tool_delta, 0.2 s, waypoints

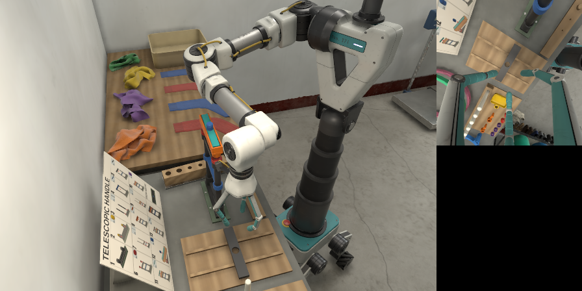R 52 758 543, 1 100 0, 97 -1 25, 62, tips 0 -37 200, 32 18 199, -32 18 199. Base. Camera 951, -1 65 76, 100 2 0

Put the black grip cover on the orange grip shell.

R500499550500499500499t500500500i500500500m500500500
